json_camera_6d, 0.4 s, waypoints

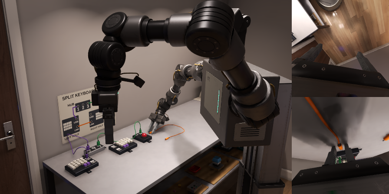R 37 234 1894, -43 87 -22, 73 20 -65, 27. L -99 92 770, 0 95 30, 8 30 -95, 110. Base. Camera 816, 0 -95 -30
{"right": {"position": [0.037, 0.234, 1.894], "rotation": [0.522, 0.442, 0.729, 0.734, 0.203, -0.649], "gripper": 0.027}, "left": {"position": [-0.099, 0.092, 0.770], "rotation": [0.997, -0.027, 0.070, 0.075, 0.303, -0.950], "gripper": 0.110}, "base": [0.000, 0.000, 0.000]}

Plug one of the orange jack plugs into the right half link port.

{"right": {"position": [0.038, 0.235, 1.894], "rotation": [0.523, 0.442, 0.729, 0.733, 0.204, -0.649], "gripper": 0.000}, "left": {"position": [-0.099, 0.092, 0.769], "rotation": [0.997, -0.027, 0.071, 0.075, 0.303, -0.950], "gripper": 0.110}, "base": [0.000, 0.000, 0.000]}
